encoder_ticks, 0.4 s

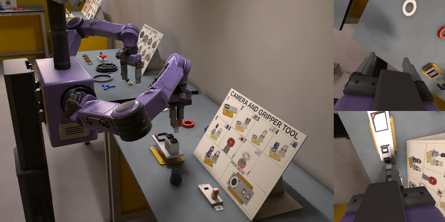R joints 141 76 59 125 -28 -122 4, 386 -297 175, 0 -1 -100, 100 -7 0, 15. L joints 139 54 64 124 87 108 -126, 380 181 196, 0 0 -100, 43 -90 0, 80. Torso joints 694. Base. Camera -124 -1328 723, 38 83 -40, 91 -41 1
3650,2908,2717,3472,1726,658,2090,15,3634,2668,2780,3456,3035,3277,612,80,694,0,0,2048

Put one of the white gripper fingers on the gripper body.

3586,2854,2757,3505,1686,743,2118,0,3633,2669,2780,3457,3035,3276,612,80,694,0,0,2048
